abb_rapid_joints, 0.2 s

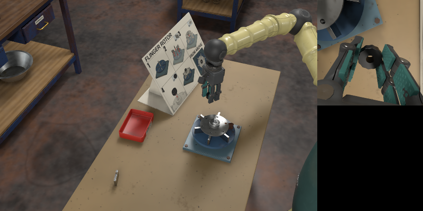R joints 120 58 78 119 -69 -95 -171, 608 -247 947, 0 0 -100, 77 -63 0, 34. Torso joints 430. Base. Camera 362 901 2030, 28 -66 -70, -93 -37 -2
MoveAbsJ [120.5,57.8,77.9,118.6,-69.2,-94.7,-170.8], vmax, fine, tool0;
g_MoveTo 34.4;
Set_torso [430.1];
Set_base [0.0,0.0,0.0];

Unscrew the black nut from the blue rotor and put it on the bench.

MoveAbsJ [118.8,60.1,75.4,118.6,-72.4,-92.7,-171.9], vmax, fine, tool0;
g_MoveTo 29.3;
